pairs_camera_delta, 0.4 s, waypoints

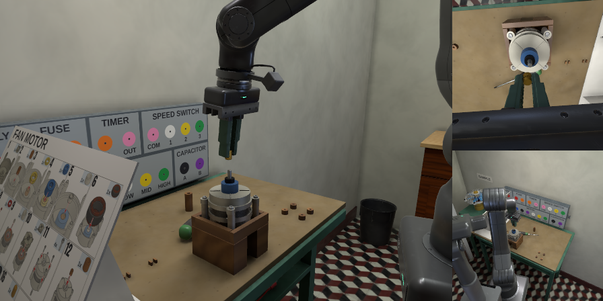R 4 -2 616, -9 94 32, -64 20 -74, 12. Base. Camera 381, -1 -97 -24

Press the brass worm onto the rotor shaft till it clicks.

position x=+3 y=-2 z=-9 rotation rx=-0.3 ry=+0.1 rz=-0.2 grip=-12 | base forward=+0 left=+0 turn_left=+0.0
